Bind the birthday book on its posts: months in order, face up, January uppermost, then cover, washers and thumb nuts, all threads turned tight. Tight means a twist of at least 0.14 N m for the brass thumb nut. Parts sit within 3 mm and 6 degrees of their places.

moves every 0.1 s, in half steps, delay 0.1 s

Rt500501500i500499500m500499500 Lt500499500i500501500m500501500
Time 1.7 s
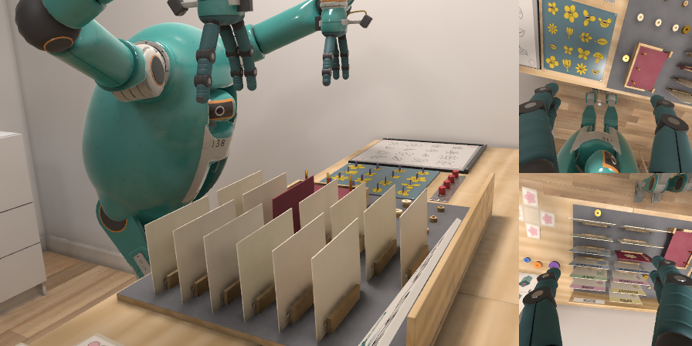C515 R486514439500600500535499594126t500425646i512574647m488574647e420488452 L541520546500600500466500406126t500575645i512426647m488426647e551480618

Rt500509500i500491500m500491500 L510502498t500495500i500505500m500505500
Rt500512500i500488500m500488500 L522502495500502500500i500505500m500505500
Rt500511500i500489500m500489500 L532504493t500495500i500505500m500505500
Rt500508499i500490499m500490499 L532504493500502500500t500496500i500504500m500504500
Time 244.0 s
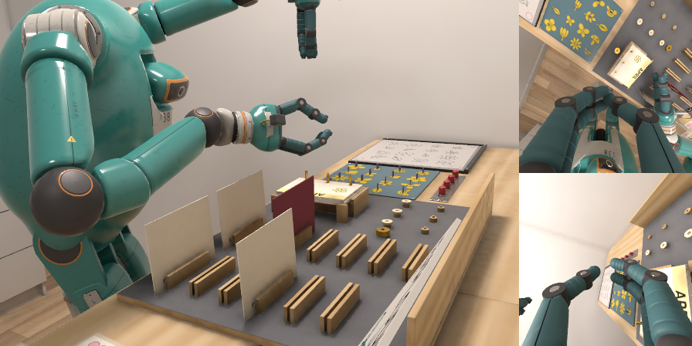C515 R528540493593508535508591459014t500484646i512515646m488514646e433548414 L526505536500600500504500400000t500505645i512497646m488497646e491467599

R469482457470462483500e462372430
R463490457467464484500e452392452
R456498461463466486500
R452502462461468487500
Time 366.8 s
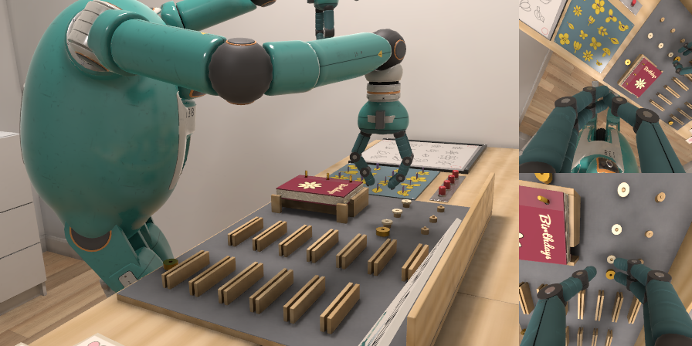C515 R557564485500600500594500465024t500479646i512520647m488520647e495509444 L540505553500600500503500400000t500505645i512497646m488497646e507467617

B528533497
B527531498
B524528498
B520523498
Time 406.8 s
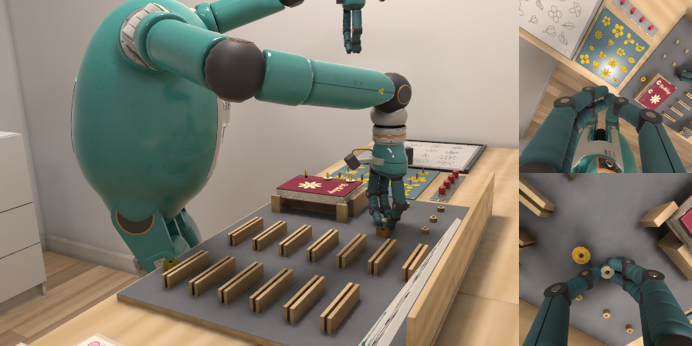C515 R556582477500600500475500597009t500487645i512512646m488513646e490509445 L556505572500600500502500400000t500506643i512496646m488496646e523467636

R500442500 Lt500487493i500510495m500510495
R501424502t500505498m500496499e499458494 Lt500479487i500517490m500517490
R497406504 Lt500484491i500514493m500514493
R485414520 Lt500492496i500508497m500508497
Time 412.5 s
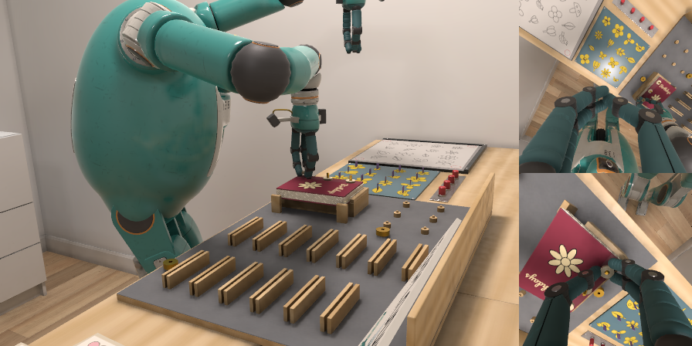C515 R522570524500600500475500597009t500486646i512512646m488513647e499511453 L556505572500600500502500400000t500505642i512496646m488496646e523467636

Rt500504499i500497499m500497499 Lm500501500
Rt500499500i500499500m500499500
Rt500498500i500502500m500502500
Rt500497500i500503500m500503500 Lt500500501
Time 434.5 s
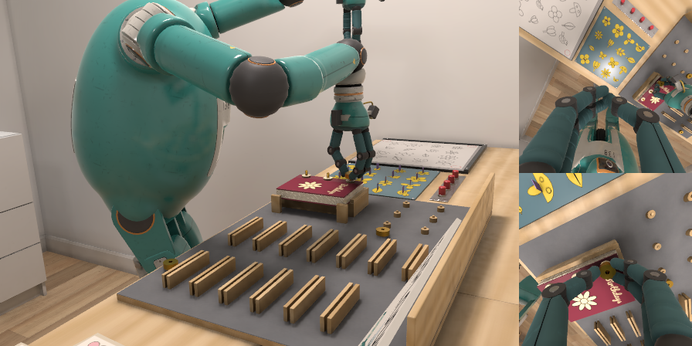C515 R545568511501600497553497416014t500485645i512515647m488516647e499517454 L556505572500600500502500400000t500505644i512496647m488496647e523467636

R503500501499614498500
R503500501499606498500
R501498502500566500500
R498498501500524500500t500509497i500494498m500491497
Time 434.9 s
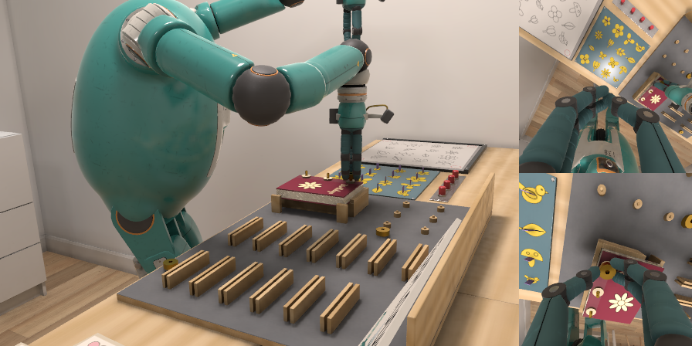C515 R545568511498600497472497404014t500485645i512515647m488516647e499521456 L556505572500600500502500400000t500505644i512496647m488496647e523467636

R498500501500500500500t500503499i500498499m500497499
R500500500500484500500t500499500i500501500m500501500
R500500500502448499500t500498500i500502500m500502500
R497500499502412499500t500497500i500503500m500503500
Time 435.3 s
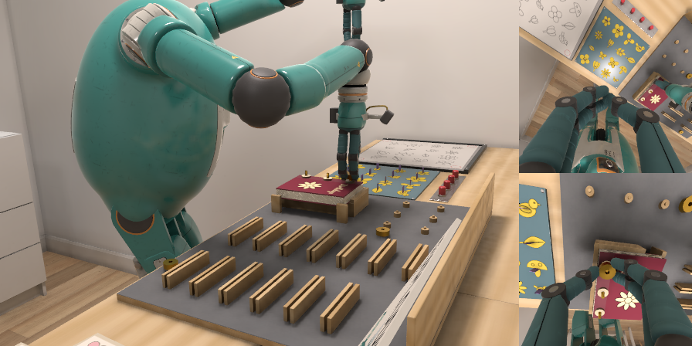C515 R545568511498600497467497406016t500483645i512516647m488518647e499521456 L556505572500600500502500400000t500505644i512496647m488496647e523467636

R496500497503392501500t500496500i500504500m500504500
R499500498503384501500m500503500
R501500497503382501500i500503500
R501500497504384503500t500499500
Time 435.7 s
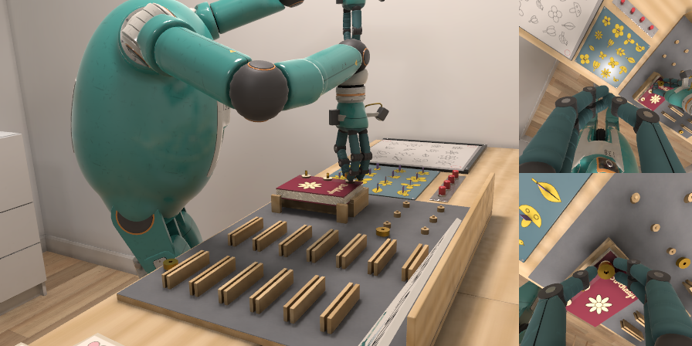C515 R545568511500600498542499409024t500479645i512520647m488521647e498518454 L556505572500600500502500400000t500505644i512496647m488496647e523467636

R500500500502382504500t500499500
R500502500501382502500
R500500500501382502500
R500500500501382502500
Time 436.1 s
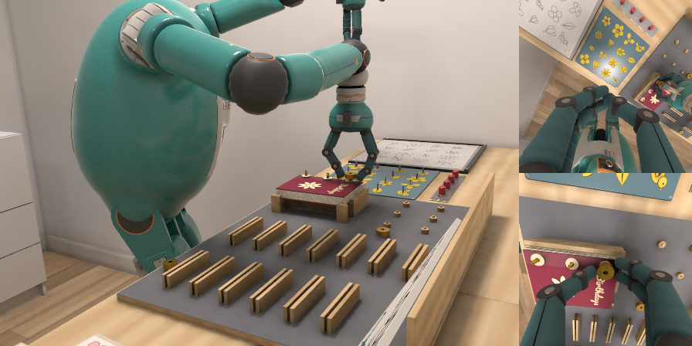C515 R545568511500600500597500475027t500478645i512521647m488522647e498515453 L556505572500600500502500400000t500505644i512496647m488496647e523467636

R499500498501382502500e500480496
R499500498500382500500
R500498500502382499500
R498502501501382502500
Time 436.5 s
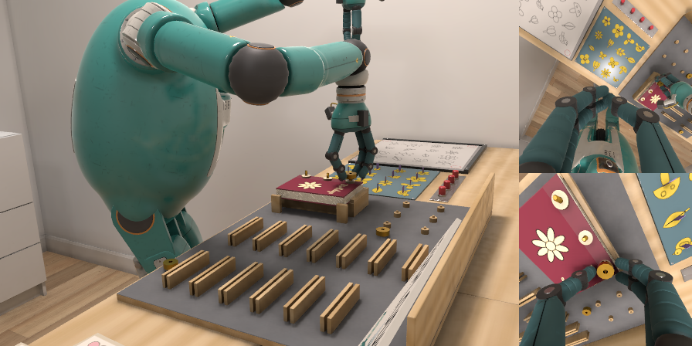C515 R545568511500600500580500560027t500478645i512521647m488522647e498511452 L556505572500600500502500400000t500505644i512496647m488496647e523467636

R500500500501382502500
R501500497501382502500
R501500497500382500500
R500500500500382500500
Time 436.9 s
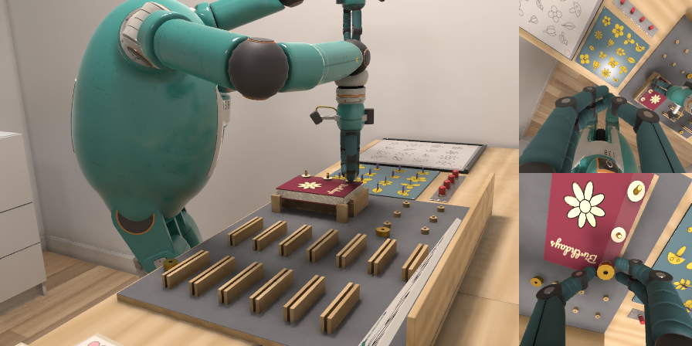C515 R545568510500600500492500600027t500478645i512521647m488522647e499509452 L556505572500600500502500400000t500505644i512496647m488496647e523467636

R500500500500382500500
R502500499500382500500
R502498499501382502500
R500500500499382503500
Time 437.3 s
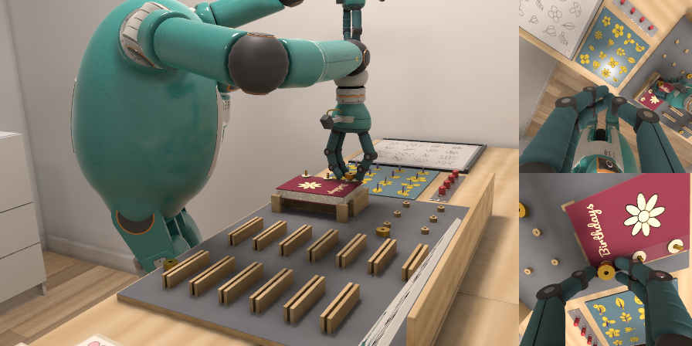C515 R545568510500600500424500565027t500478645i512521647m488522647e499507451 L556505572500600500502500400000t500505644i512496647m488496647e523467636

R500500500500382500500
R501500502500382500500
R500500500500382500500
R500500500501390502500
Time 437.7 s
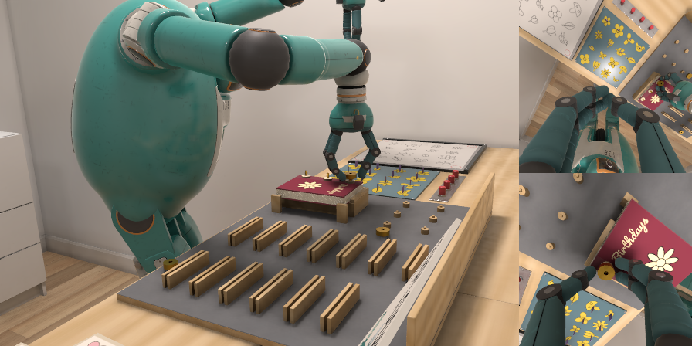C515 R545568510500600500402500482027t500478645i512521647m488522647e499506451 L556505572500600500502500400000t500505644i512496647m488496647e523467636

R500500500501432502500
hold
hold
hold
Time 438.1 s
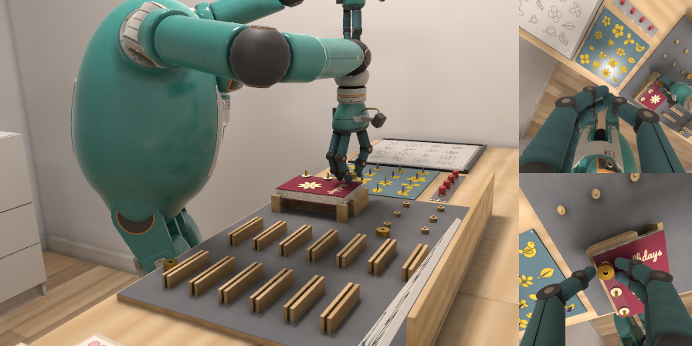C515 R545568511500600500425500434027t500478645i512521647m488522647e499505451 L556505572500600500502500400000t500505644i512496647m488496647e523467636

hold
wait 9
R500500500500498500500i500498499m500498499
R502500499500494500500t500505500i500494499m500494499
R501500497500492500500i500494500m500495500
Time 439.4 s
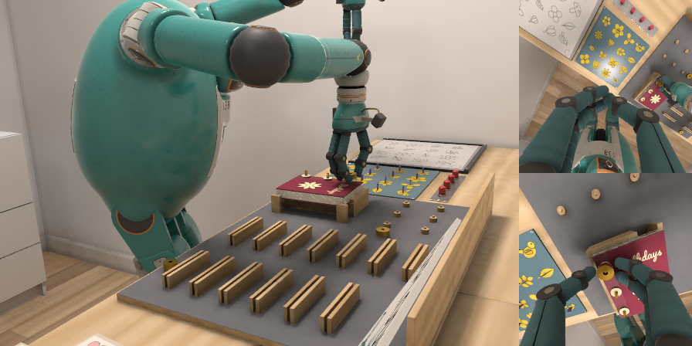C515 R545568510500600500425500434027t500478645i512521647m488522647e499505451 L556505572500600500502500400000t500505644i512496647m488496647e523467636

R501500497500498500500t500505500m500496500
R499500498500508500500t500499500i500495500m500496500
R499500498500512500500i500495500m500498500e502492499
R499500498500518500500i500495500m500501500
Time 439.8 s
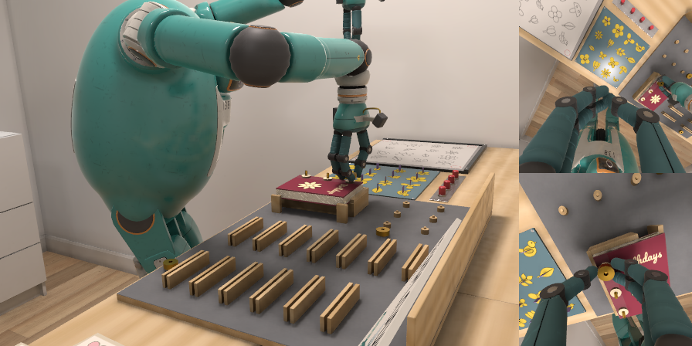C515 R545568510500600500425500434019t500480646i512515647m488517647e499505451 L556505572500600500502500400000t500505644i512496647m488496647e523467636

R500500500499550498500i500495500m500501500
R501500502499588498500i500494500
R499500503500608500500t500505499i500497499m500496499
R498500501500614500500t500509497i500495497m500492498
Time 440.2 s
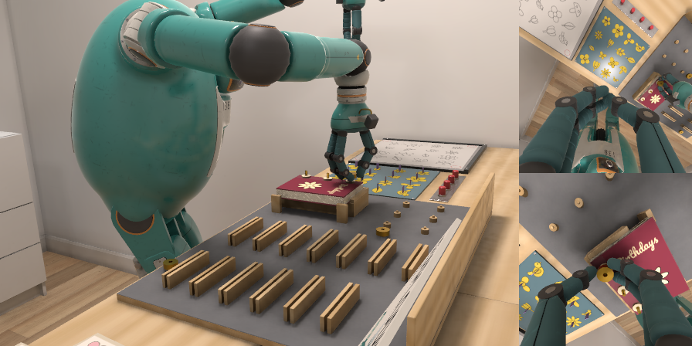C515 R545568510500600500406500467018t500479646i512510647m488518647e499505451 L556505572500600500502500400000t500505644i512496647m488496647e523467636

R500500500499618498500t500514495i500493495m500488496
R501500502499618498500i500493496
R501498502499618498500m500487495
R501498502499618498500i500494498
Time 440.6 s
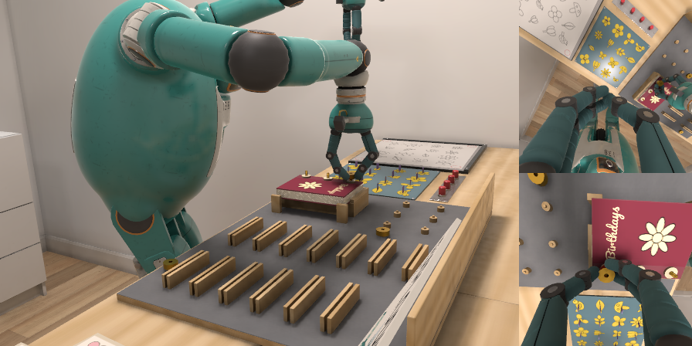C515 R545568510500600500421500561011t500484645i512507645m488517647e499507451 L556505572500600500502500400000t500505644i512496647m488496647e523467636

R504498503499618498500m500486495
R505498502501616497500e500502500
R506498499501618497500
R506498499499620498500
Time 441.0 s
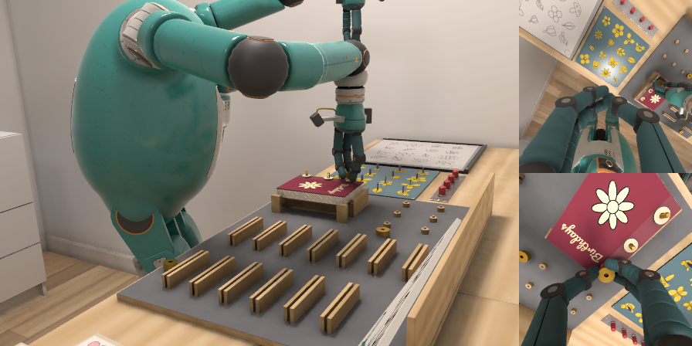C515 R544568510500600501498499600011t500484645i512507645m488517647e498509451 L556505572500600500502500400000t500505644i512496647m488496647e523467636

R505500497497618499500
R506500495497618499500
R506500495499620498500
R506500493499618498500
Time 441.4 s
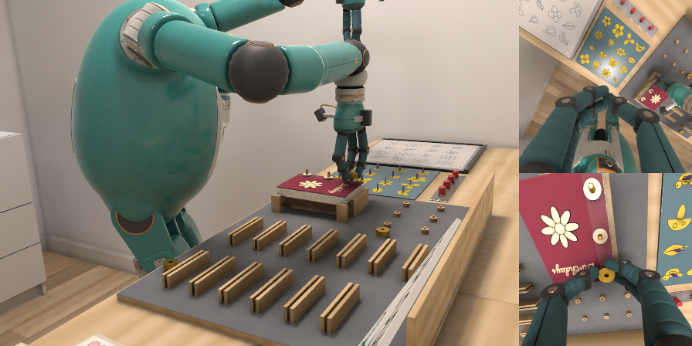C515 R544568511499600500569500573011t500484645i512507645m488517647e499511452 L556505572500600500502500400000t500505644i512496647m488496647e523467636

R503500492497618499500
R504500494497620499500
R503500492497620499500e498506501
R503500492497618499500t500511496i500496498
